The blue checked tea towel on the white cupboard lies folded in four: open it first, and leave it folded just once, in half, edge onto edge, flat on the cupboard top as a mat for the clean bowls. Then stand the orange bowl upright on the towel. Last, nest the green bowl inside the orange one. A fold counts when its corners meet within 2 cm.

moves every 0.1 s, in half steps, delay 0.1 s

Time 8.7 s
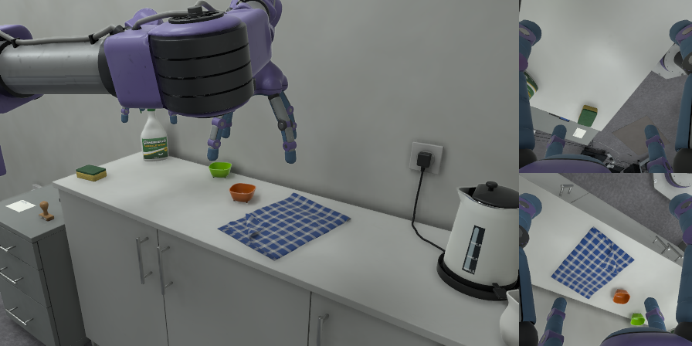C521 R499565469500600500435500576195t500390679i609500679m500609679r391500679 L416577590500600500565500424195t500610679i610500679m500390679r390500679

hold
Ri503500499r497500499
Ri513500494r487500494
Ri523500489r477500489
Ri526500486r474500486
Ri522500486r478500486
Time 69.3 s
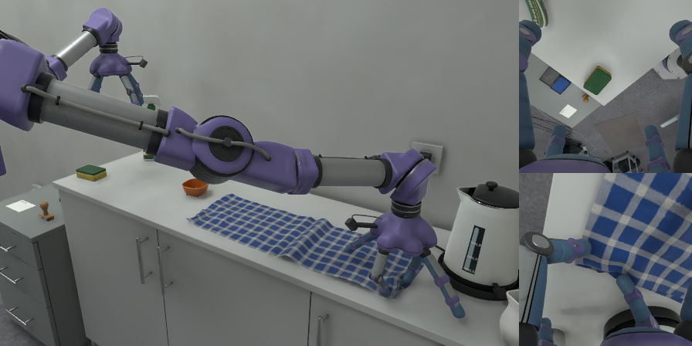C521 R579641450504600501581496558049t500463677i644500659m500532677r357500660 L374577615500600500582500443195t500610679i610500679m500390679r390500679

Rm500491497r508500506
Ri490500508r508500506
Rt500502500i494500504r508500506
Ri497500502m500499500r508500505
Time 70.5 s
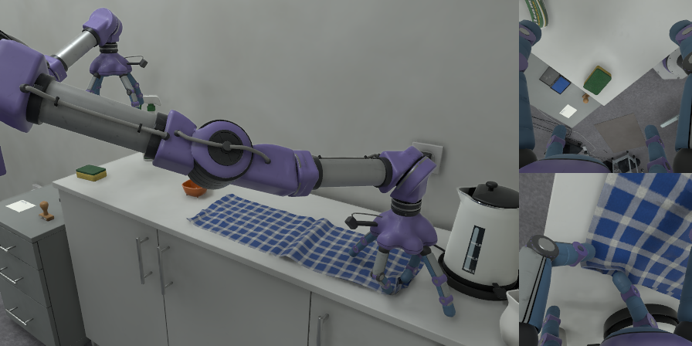C521 R579640450504600501581496558042t500467678i636500666m500529677r370500669 L374577615500600500582500443195t500610679i610500679m500390679r390500679

Rt500499501i504500496r491500494
Ri504500497m500501501r492500495
R507500498501500498500i504500497m500501501r494500496
R516502495502500492500i503500498r496500497
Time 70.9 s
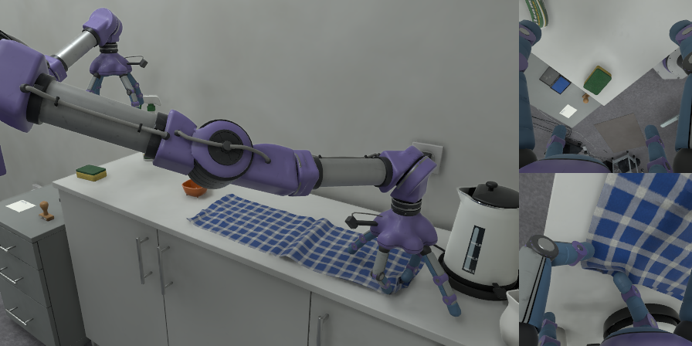C521 R580640450505600501581495558044t500466679i640500663m500530678r361500663 L374577615500600500582500443195t500610679i610500679m500390679r390500679

R521504492501500490500i502500498r497500498
R522506490502500488500i502500498
R516506490r498500498
R505508483i502500499r498500498
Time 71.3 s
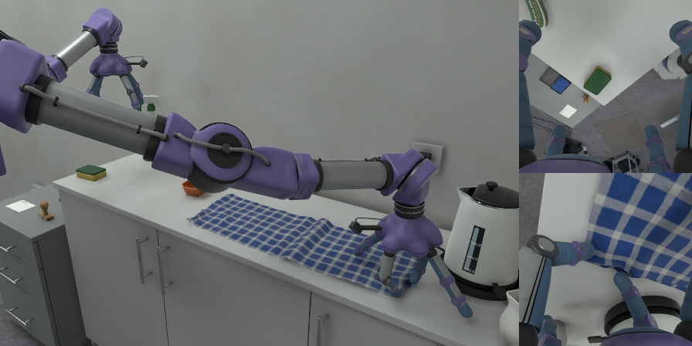C521 R584640448511599503581489558044t500467678i642500661m500531679r359500662 L374577615500600500582500443195t500610679i610500679m500390679r390500679

R500506481
R496506480499500502500t500495501i504500497m500507500r495500496
R497506482499500504500t500493501
Rt500492501i502500498r495500496
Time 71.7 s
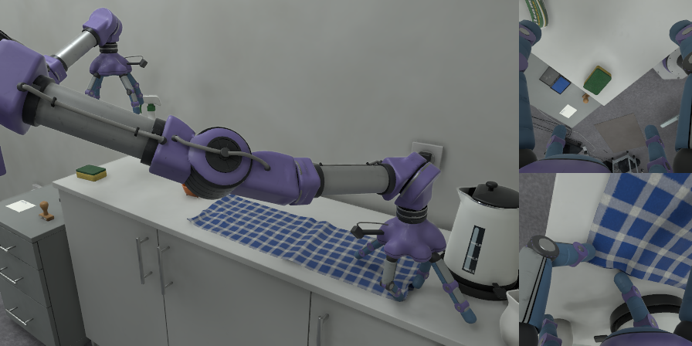C521 R584641444510599502581491558050t500466677i646500658m500536679r356500659 L374577615500600500582500443195t500610679i610500679m500390679r390500679

R499504497t500492502
hold
Rt500494502i502500498r499500499
Rt500495502i503500497r498500498
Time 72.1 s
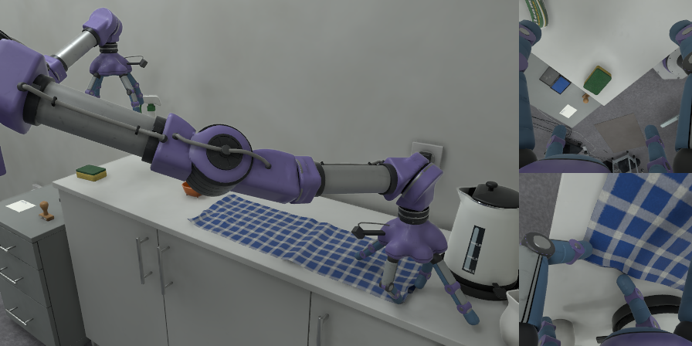C521 R584641444510600502581491558055t500463678i643500660m500537679r356500659 L374577615500600500582500443195t500610679i610500679m500390679r390500679

R498496499
R498484499t500496502
R495472503499500504500t500498502i504500496r497500497
R492466506498500508500t500502500
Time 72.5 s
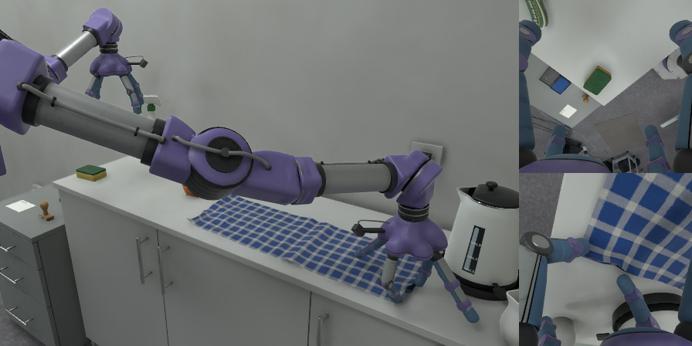C521 R583637444509600502581492558059t500458680i643500660m500537679r356500660 L374577614500600500582500443195t500610679i610500679m500390679r390500679

R488470511499500510500t500504499
R488476511499500510500
R491486508
R495494503499500504500
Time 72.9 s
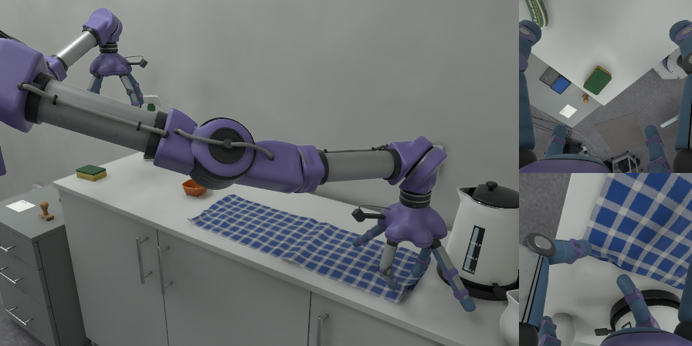C521 R581632446503600501581497558056t500462679i643500660m500537679r356500660 L374578615500600500582500443195t500610679i610500679m500390679r390500679

hold
hold
hold
R489498509500496500500
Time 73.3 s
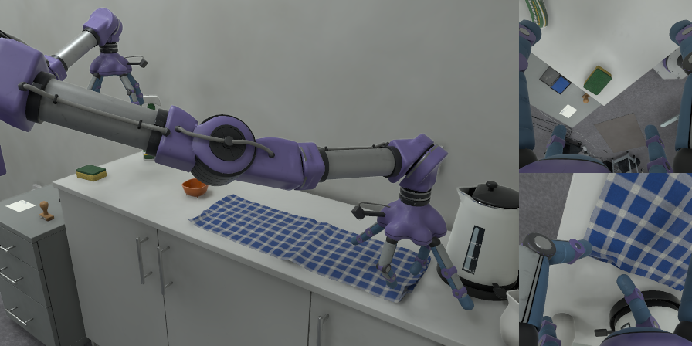C521 R581632446502600501581498558056t500462679i643500660m500537679r356500660 L374577615500600500582500443195t500610679i610500679m500390679r390500679

R474496521500492500500
R461496530499488502500
R456496534499486502500
R449494541499486502500
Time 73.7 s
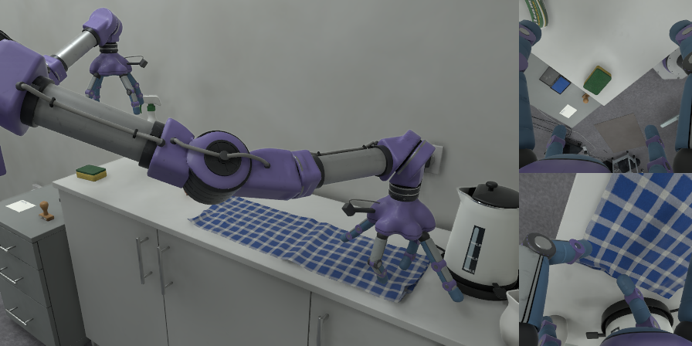C521 R573631452502600500576498565056t500462679i643500660m500537679r356500660 L374578615500600500582500443195t500610679i610500679m500390679r390500679

R444492543501484504500
R448494540501484504500
R458496533501488504500
R478498518501494503500
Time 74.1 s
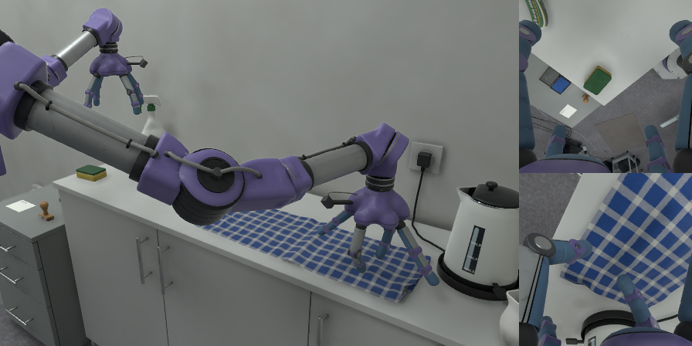C521 R563630459501600500570500572056t500462679i643500660m500537679r356500660 L374577615500600500582500443195t500610679i610500679m500390679r390500679

R493498508
hold
R500500500
hold
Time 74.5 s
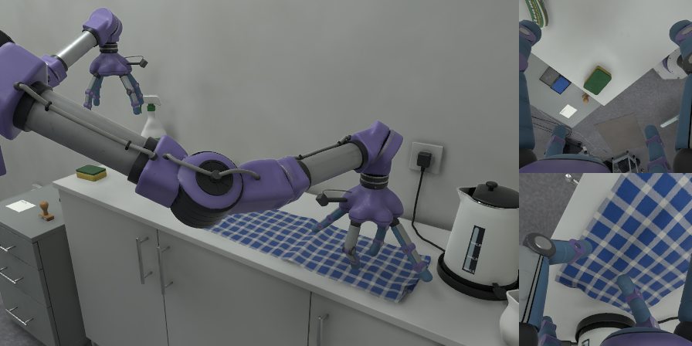C521 R563630460500600500569500572056t500462679i643500660m500537679r356500660 L374577615500600500582500443195t500610679i610500679m500390679r390500679

Rt500497501i502500498m500503501r498500498
Rt500480506i494500505m500521506r507500505
Rt500458506i481500513m500547506r519500513
Rt500442501i473500516m500558501r528500516
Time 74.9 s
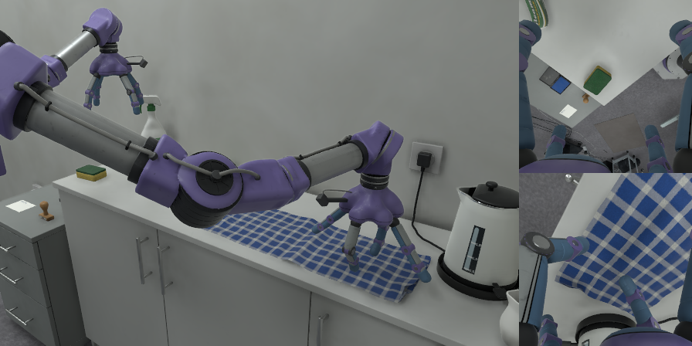C521 R563630460500600500569500572094t500443685i635500666m500556684r366500668 L374577615500600500582500443195t500610679i610500679m500390679r390500679

Rt500448495m500553495r522500511
Ri488500505r515500505
Rt500485496i493500502
Rt500495498i495500501
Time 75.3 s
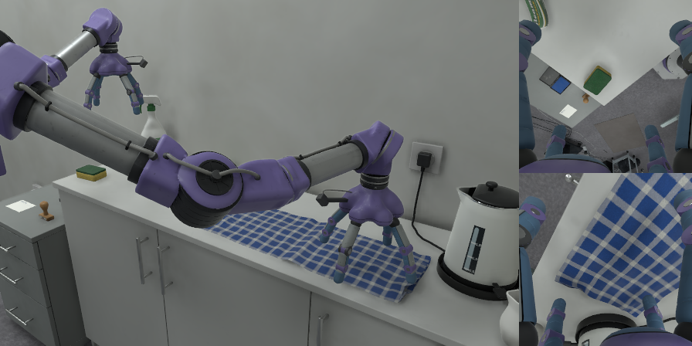C521 R563630460500600500569500572195t500391680i612500679m500608680r390500679 L374577615500600500582500443195t500610679i610500679m500390679r390500679

Rm500502499
R494500505t500510500i490500500m500493499r508500500
R482500517500498500500t500514500i488500500m500489500r512500500
R466500535t500511500i489500500m500489500r511500500
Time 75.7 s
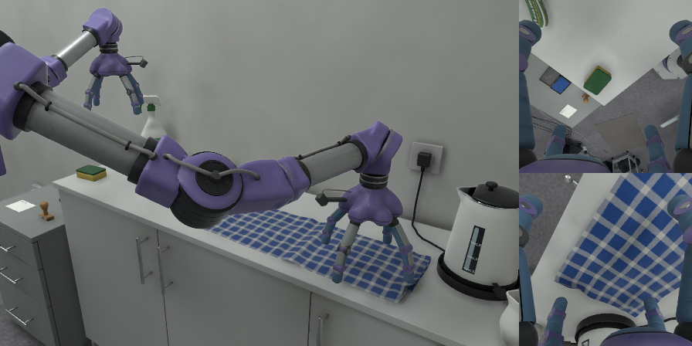C521 R561630462500600500569500573184t500399680i602500679m500602679r398500680 L374577615500600500582500443195t500610679i610500679m500390679r390500679

R447498555500496500500t500507499i490500499m500490499r510500499
R432498569498494499500t500504499i489500499m500490499r510500499
R423498579499494502500t500505500i489500500m500490500r511500500
R422498582499494502500t500506500i488500500m500488500r512500500
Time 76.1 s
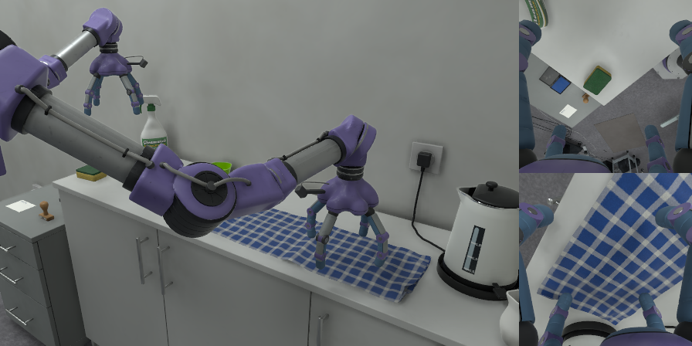C521 R548629475501600500566500575163t500407679i589500679m500590679r411500679 L374577615500600500582500443195t500610679i610500679m500390679r390500679

R421496584t500508500i487500500m500488500r513500500
R419496584500494500500t500508500i488500500m500488500r512500500
R419498584499494502500t500508500i488500500m500488500r512500500
R421498584499494502500t500508500i488500500m500488500r512500500
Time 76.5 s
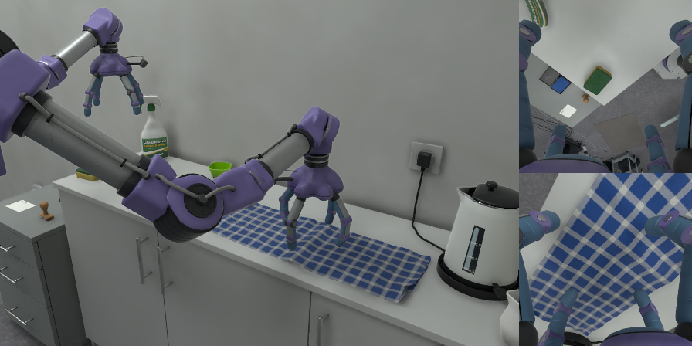C521 R531629492501600500563500577140t500416679i575500679m500576679r425500679 L374577615500600500582500443195t500610679i610500679m500390679r390500679

R421496584500494500500t500509500i488500500m500488500r512500500
R420496582500494500500t500510500i495500500m500495500r505500500
R419498584t500510500i495500500m500495500r505500500
R419498584499494502500t500512500m500496500
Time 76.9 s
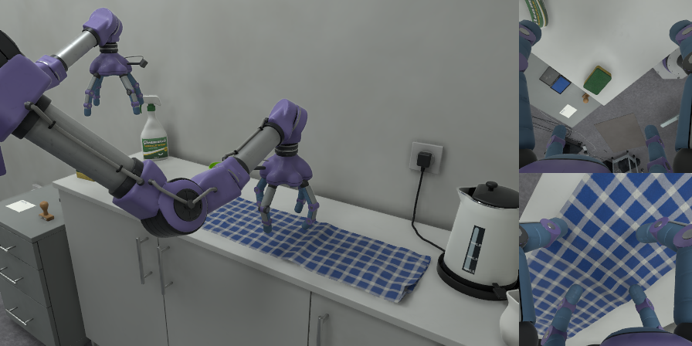C521 R514628510501600500561500580119t500428679i565500679m500566679r435500679 L374577615499600500582500443195t500610679i610500679m500390679r390500679

R419498584t500501500i497500500m500497500r503500500
R420496582502494501500t500508499i485500498m500484498r515500498
R419496584502494501500t500501500i499500500m500499500r501500500
R419498584500494500500t500511499i489500498m500489498r511500498
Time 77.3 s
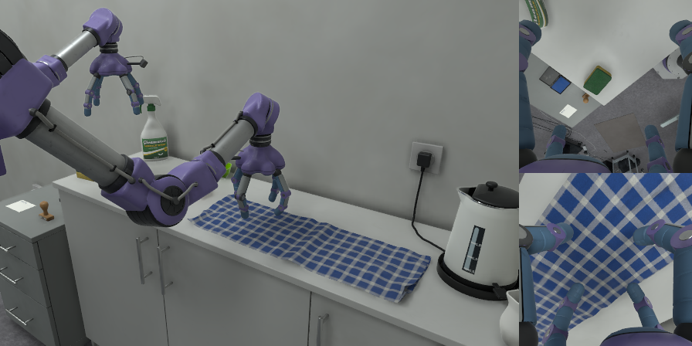C521 R495627529500600500557500582102t500436679i557500678m500557678r443500678 L374577615499600500582500443195t500610679i610500679m500390679r390500679

R419498584500494500500t500502500i507500501m500507501r493500501
R420498582500494500500
R420496582500494500500
R419496584500494500500
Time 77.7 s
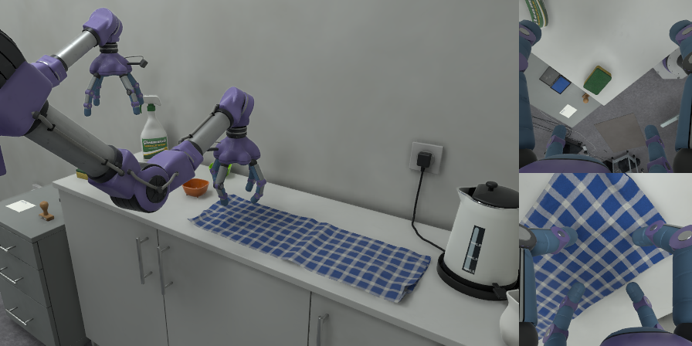C521 R478627547500600499553501585104t500438678i562500679m500562679r438500679 L374577615499600500582500443195t500610679i610500679m500390679r390500679

R419496584m500501500
R419496584502496501500
R419498584502494501500
R422498582503494499500
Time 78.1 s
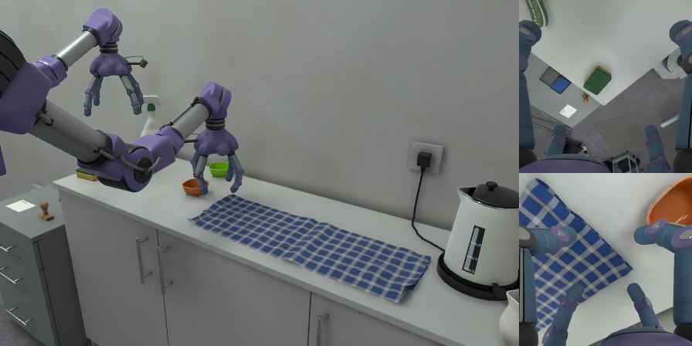C521 R461626564500600499550501587105t500438679i562500679m500562679r438500679 L374577615499600500582500443195t500610679i610500679m500390679r390500679

R425496579501494498500
R432496571
R445496554502496501500
R463498537
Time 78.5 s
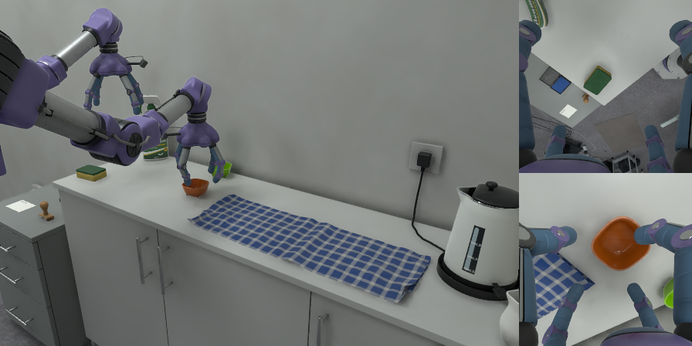C521 R448626577500600499547501588105t500438679i562500679m500562679r438500679 L374577615500600500582500443195t500610679i610500679m500390679r390500679

R484500518
hold
hold
hold
